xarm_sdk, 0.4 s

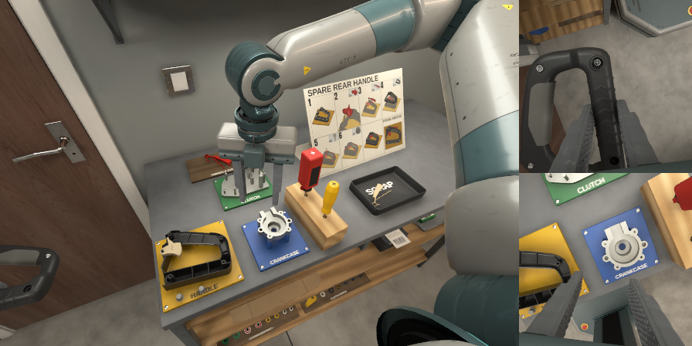R 432 -166 206, 0 -2 -100, -54 -84 2, 58. L 441 327 163, 0 0 -100, -99 15 0, 29. Base. Head -24 44. Camera 130 -32 596, 65 -29 -70, -41 -91 0
right.set_servo_cartesian([431.6, -166.4, 205.6, 178.9, -0.4, -32.4])
right.set_gripper_position(385)
left.set_servo_cartesian([441.4, 326.5, 162.6, -179.9, 0.0, -98.8])
left.set_gripper_position(194)
base.move(0.0, 0.0, 0.0)
head.move(-23.9, 44.0)

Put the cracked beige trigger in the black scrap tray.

right.set_servo_cartesian([459.3, -37.1, 141.6, 179.7, -0.3, -23.1])
left.set_servo_cartesian([441.3, 327.1, 162.5, -179.8, -0.1, -98.8])
left.set_gripper_position(0)
base.move(-0.1, 0.1, 0.0)
